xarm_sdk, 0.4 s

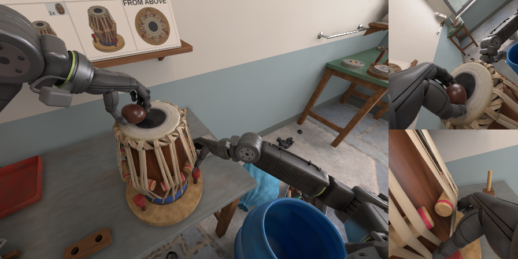R 466 -81 848, -11 81 -57, 99 14 0, 81, tips 13 -11 103, 18 89 104, 3 90 105, -10 90 102, -24 88 86. L 441 37 1071, 7 -12 -99, -50 85 -14, 41, tips 12 -12 104, 18 -65 105, 3 -68 105, -10 -63 102, -23 -62 92. Base. Head -14 43. Camera 132 -19 1291, 71 -18 -68, -24 -97 0
right.set_servo_cartesian([465.5, -81.2, 848.2, 179.9, -55.0, 97.9])
right.set_gripper_position(850)
right.move_thumb(12.8, -10.7, 103.2)
right.move_index(17.5, 89.5, 104.1)
right.move_middle(3.3, 90.0, 105.2)
right.move_ring(-10.4, 90.0, 102.0)
right.move_little(-23.7, 88.0, 85.7)
left.set_servo_cartesian([440.5, 37.1, 1071.2, -171.9, 0.0, -149.7])
left.set_gripper_position(436)
left.move_thumb(12.3, -12.4, 104.3)
left.move_index(17.6, -65.1, 104.8)
left.move_middle(2.9, -67.6, 104.8)
left.move_ring(-10.5, -62.8, 101.8)
left.move_little(-23.2, -61.9, 91.9)
base.move(0.0, 0.0, 0.0)
head.move(-14.0, 42.9)

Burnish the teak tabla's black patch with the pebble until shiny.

right.set_servo_cartesian([466.6, -82.6, 847.4, 180.0, -55.1, 97.8])
right.move_thumb(12.6, -10.0, 103.3)
right.move_index(17.8, 89.4, 104.2)
right.move_middle(3.5, 89.2, 105.2)
right.move_little(-23.1, 87.2, 85.8)
left.set_servo_cartesian([446.3, 25.5, 1067.6, -172.3, 0.0, -149.7])
left.set_gripper_position(281)
left.move_thumb(12.8, -45.6, 94.3)
left.move_index(16.8, -47.6, 101.0)
left.move_middle(4.0, -56.4, 102.2)
left.move_ring(-9.5, -56.8, 100.5)
left.move_little(-23.1, -62.5, 91.9)
base.move(0.1, 0.1, 0.0)
